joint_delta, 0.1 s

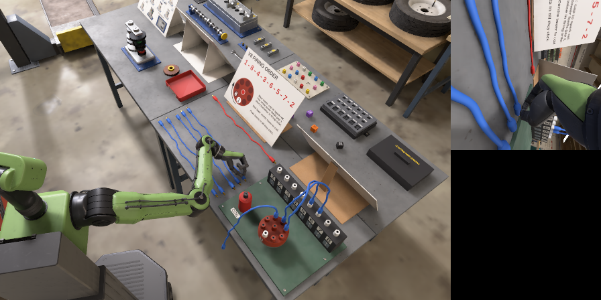R joints 6 62 79 -104 31, 294 -694 847, -74 -31 -59, 38 -93 0, 0, tips 16 40 121, 17 54 122, 6 43 73, -10 40 64. Torso joints 601. Base. Camera -457 -487 2113, 58 -10 -81, -16 -99 0

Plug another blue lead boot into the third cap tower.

R504493487511509511t498489504i497510504m499500502r500500501 B500500500
